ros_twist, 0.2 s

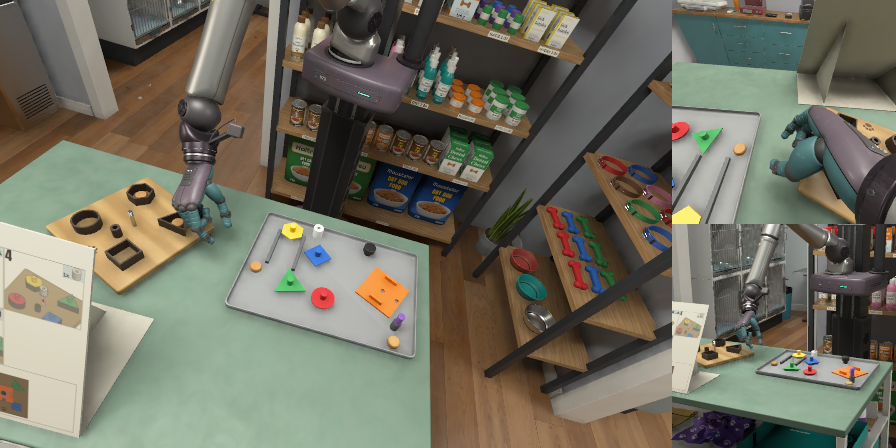R 618 -39 74, 3 53 -85, 100 -6 0, 23, tips 15 20 125, 15 73 125, 6 43 74, -10 40 66, -22 39 59. Base. Camera 997 253 633, -69 -11 -72, -36 91 21

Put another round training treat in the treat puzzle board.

twist: {linear: {x: 0.018, y: 0.126, z: -0.038}, angular: {x: -0.02, y: 0.00, z: 0.52}}
gripper: {position: 0.023}
thumb: {thumb_x: 0.000, thumb_y: 0.000, thumb_z: 0.000}
index: {index_x: 0.000, index_y: 0.000, index_z: 0.000}
middle: {middle_x: 0.000, middle_y: 0.000, middle_z: 0.000}
ring: {ring_x: 0.000, ring_y: 0.000, ring_z: 0.000}
little: {little_x: 0.000, little_y: 0.000, little_z: 0.000}
cmd_vel: {linear: {x: 0.000, y: 0.000}, angular: {z: 0.00}}
